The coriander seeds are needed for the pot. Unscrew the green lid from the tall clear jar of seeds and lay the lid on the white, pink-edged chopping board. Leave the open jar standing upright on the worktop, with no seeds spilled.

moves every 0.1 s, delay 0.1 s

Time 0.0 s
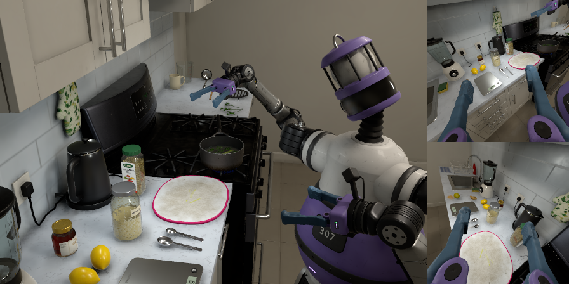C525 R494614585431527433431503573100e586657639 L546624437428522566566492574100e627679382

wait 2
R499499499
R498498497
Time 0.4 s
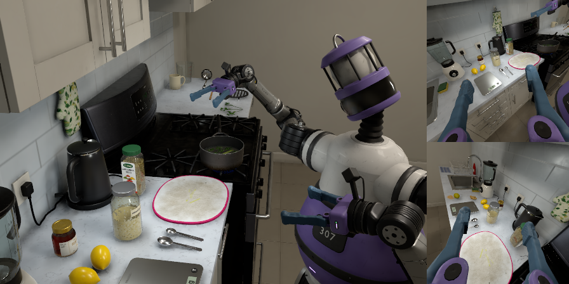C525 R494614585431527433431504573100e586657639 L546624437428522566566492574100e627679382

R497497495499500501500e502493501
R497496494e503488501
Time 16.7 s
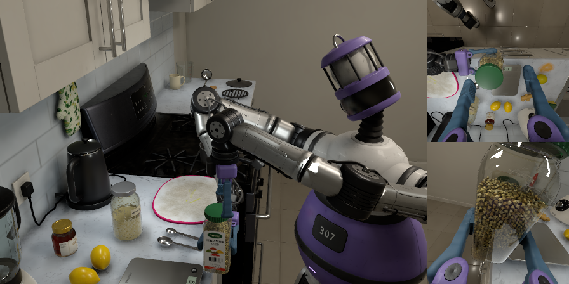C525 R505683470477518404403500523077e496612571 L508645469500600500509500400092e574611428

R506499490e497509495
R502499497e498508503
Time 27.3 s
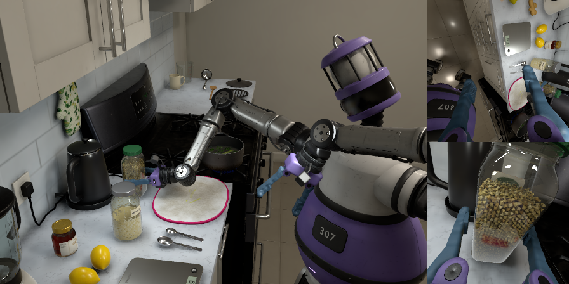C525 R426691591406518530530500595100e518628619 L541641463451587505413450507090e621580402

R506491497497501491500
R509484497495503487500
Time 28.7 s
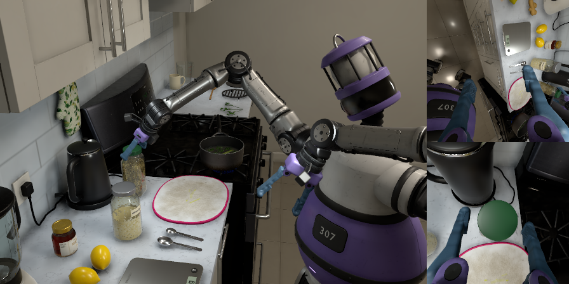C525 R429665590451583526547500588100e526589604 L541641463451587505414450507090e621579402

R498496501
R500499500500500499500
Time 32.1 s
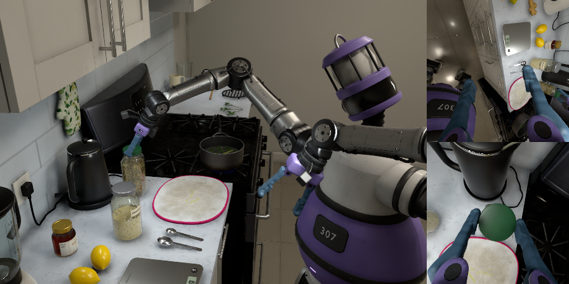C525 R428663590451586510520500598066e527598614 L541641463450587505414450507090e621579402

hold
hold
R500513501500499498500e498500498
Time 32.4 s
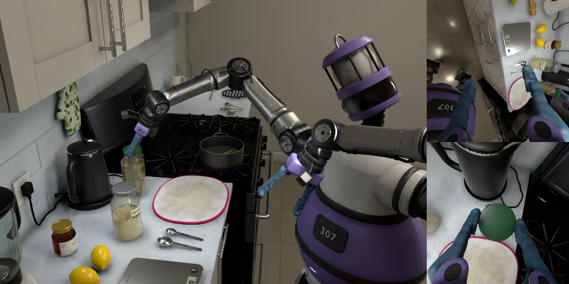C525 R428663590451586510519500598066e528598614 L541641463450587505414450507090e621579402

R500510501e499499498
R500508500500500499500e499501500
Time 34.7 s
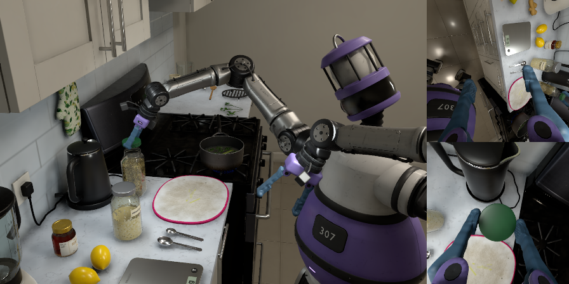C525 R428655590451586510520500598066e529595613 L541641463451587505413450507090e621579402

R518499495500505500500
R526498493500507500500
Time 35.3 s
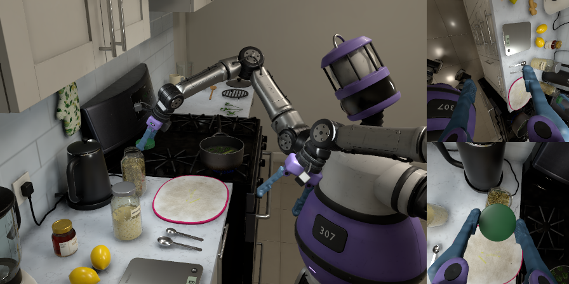C525 R444655585453586518535500594066e539586612 L541642463451587505413450507090e621579402

R544518488500514499500e507505510
R539528490500514499500e498508507
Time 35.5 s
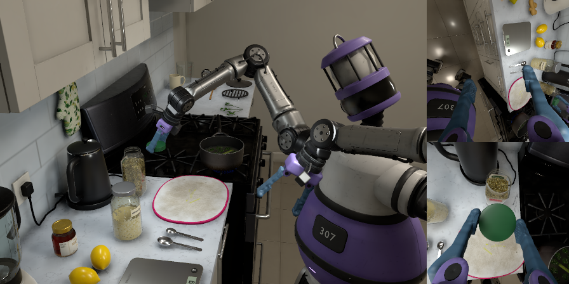C525 R454657582455586523545500590066e542586613 L541641463451587505413450507090e621580402

R534534491500514499500e491504499
R530539492500514499500
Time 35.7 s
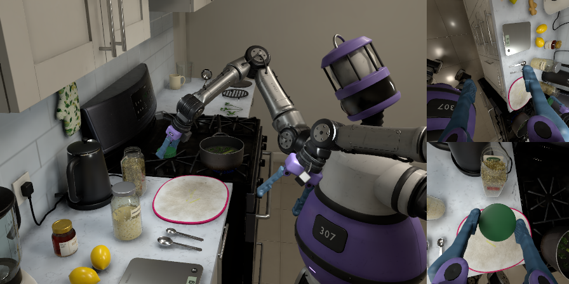C525 R463662580457586527554500584066e542587615 L541641464451587505413450507090e621579402

R527542493500514499500
R526543493500512500500
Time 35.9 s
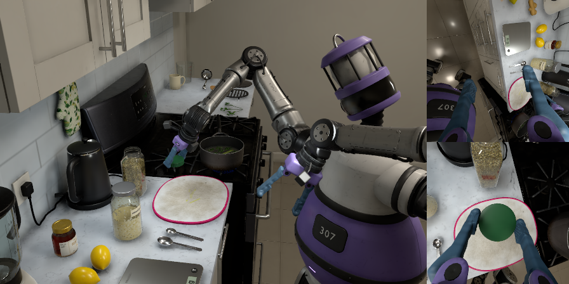C525 R470671578461586532563500578066e539588613 L541641463451587505413450507090e621579402

R524543493499510500500
R520541494499506500500
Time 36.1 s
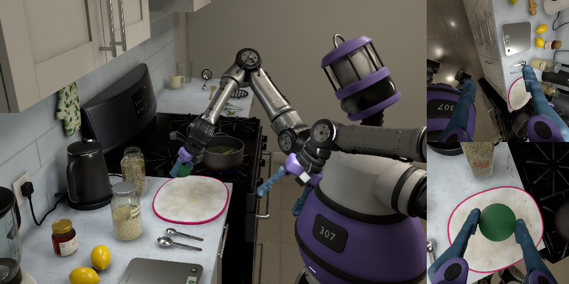C525 R476681576464586536570499571066e534589611 L541641463451587505413450507090e621579402

R515539496
R509533497
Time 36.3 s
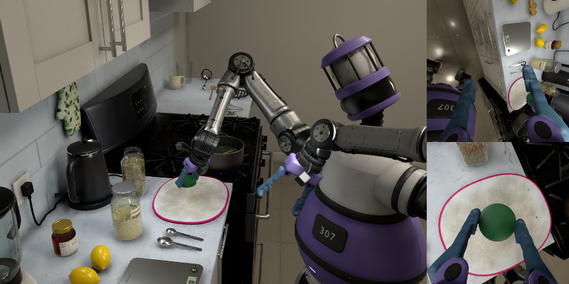C525 R480690575466586537574500568066e528593610 L541641463451587505413450507090e621579402

R504527499
R502520500
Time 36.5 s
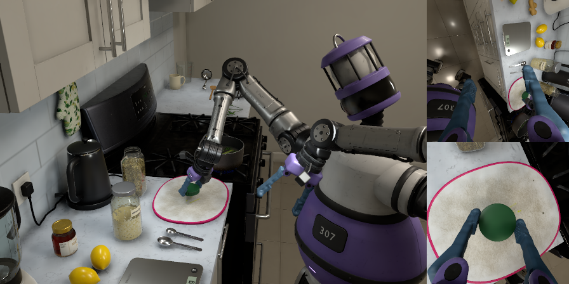C525 R482698574466586537574500567066e523598610 L541641463451587505413450507090e621579402

R501513500
R500506500
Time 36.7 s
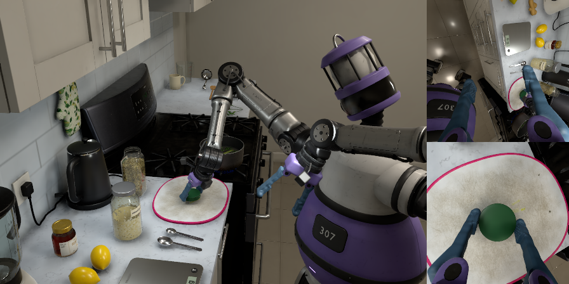C525 R483703574466587537574500568066e521601610 L541641463451587505413450507090e621579402

hold
hold
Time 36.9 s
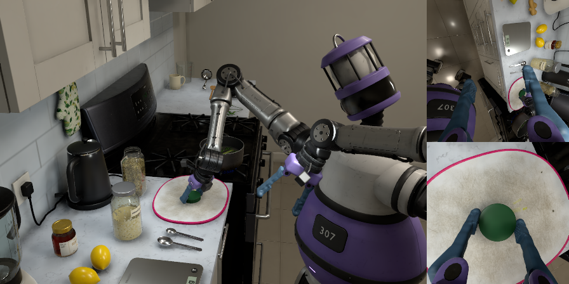C525 R483704574466587537574500568066e520603610 L541641463451587505413450507090e621579402

R500500500500500500518
hold
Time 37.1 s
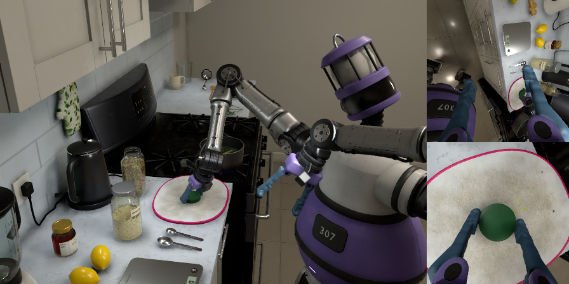C525 R483704574466587537574500568066e520603610 L541641463451587505413450507090e621579402

hold
hold
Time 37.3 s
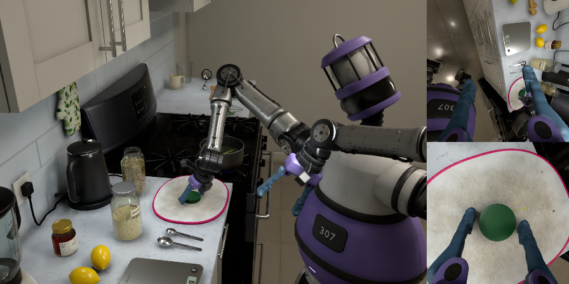C525 R483704574466587537574500568084e520603610 L541641463451587505413450507090e621579402

R500499499500500500516
R501493498
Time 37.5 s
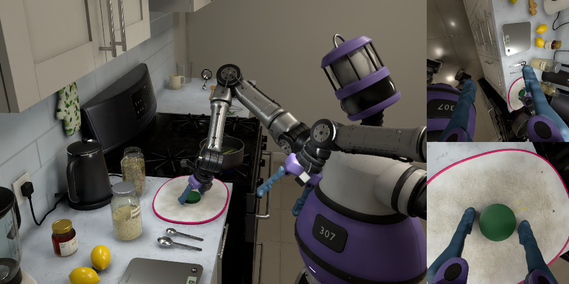C525 R483704574466587537574500568088e520603610 L541641463451587505413450507090e621579402

R502485498
R504478497e512481497
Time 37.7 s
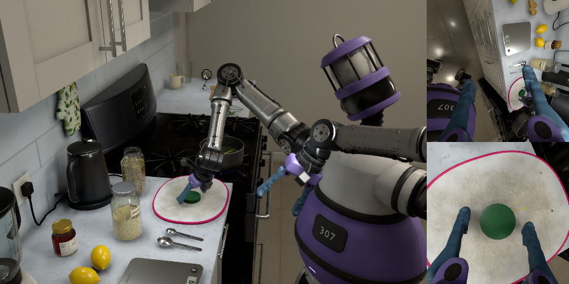C525 R483702573466587537574500568100e520602610 L541642463451587505413450507090e621579402

R504472496
R504465495
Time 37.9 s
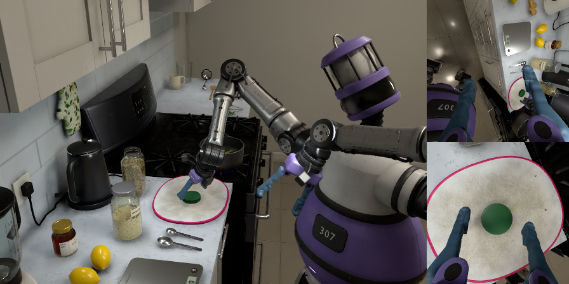C525 R484696573466587537574500568100e523598609 L541642463451587505413450507090e621579402

R504461496
R504461497
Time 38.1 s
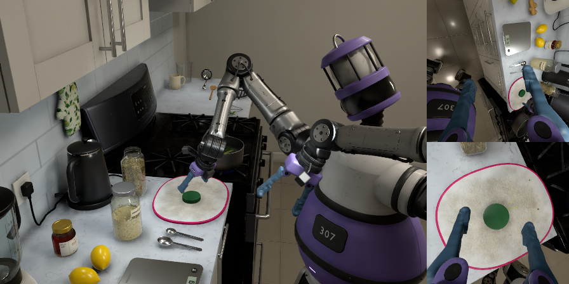C525 R485688571466587537574500568100e528593609 L541642463451587505413450507090e621579402

R503465497
R502472497
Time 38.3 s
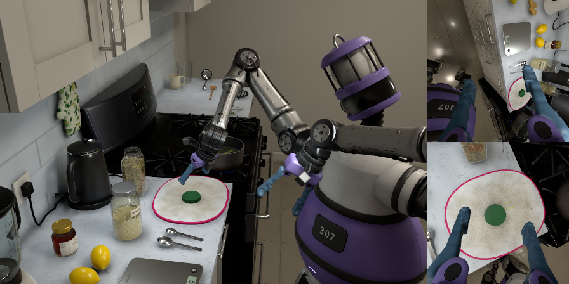C525 R486679571466587537574500568100e533588610 L541641463451587505413450507090e621579402

R501478499
R500488499
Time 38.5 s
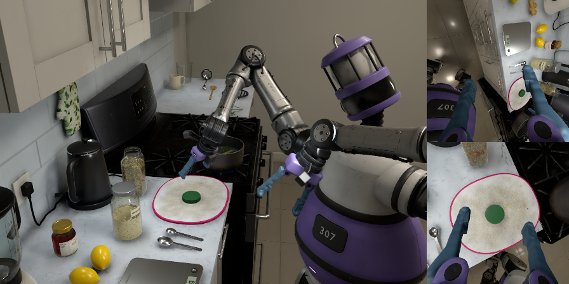C525 R486674570466587537574500568100e537586611 L541641463451587505413450507090e621579402

R500497500
hold
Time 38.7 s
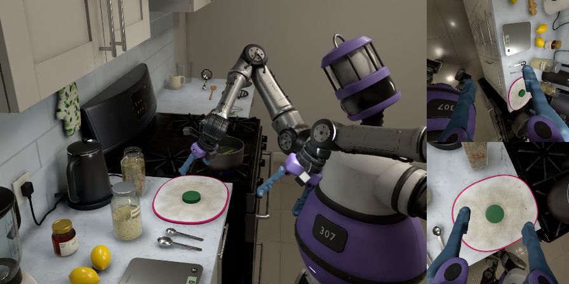C525 R486672570466587537574500568100e539585611 L541641463451587505413450507090e621579402

hold
hold
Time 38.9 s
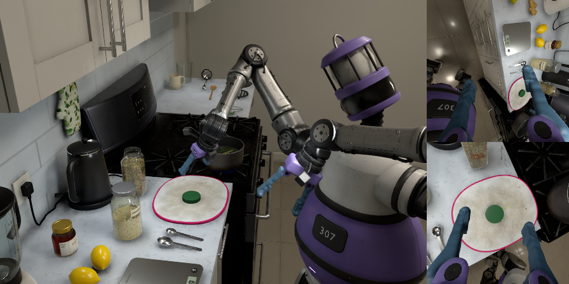C525 R486672570466587537574500568100e539585611 L541641463451587505413450507090e621579402

hold
hold
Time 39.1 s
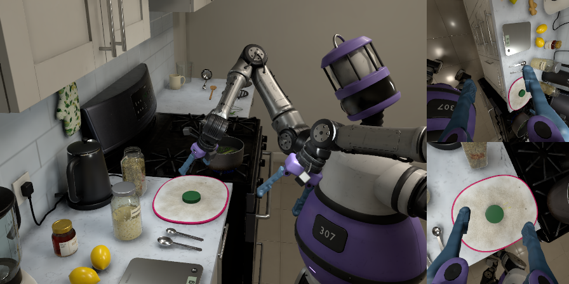C525 R486672570466587537574500568100e539585611 L541641463451587505413450507090e621579402

hold
hold
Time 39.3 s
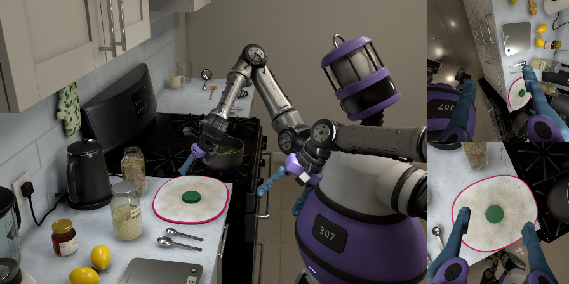C525 R486672570466587537574500568100e539585611 L541641463451587505413450507090e621579402

hold
hold
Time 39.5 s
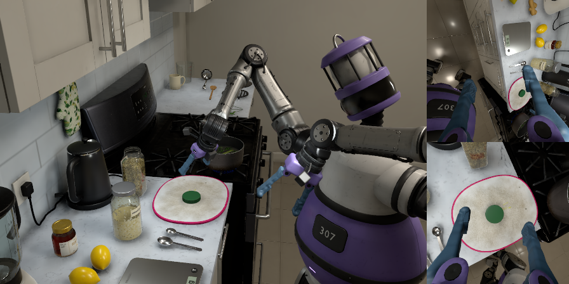C525 R486672570466587537574500568100e539585611 L541641463451587505413450507090e621579402

done
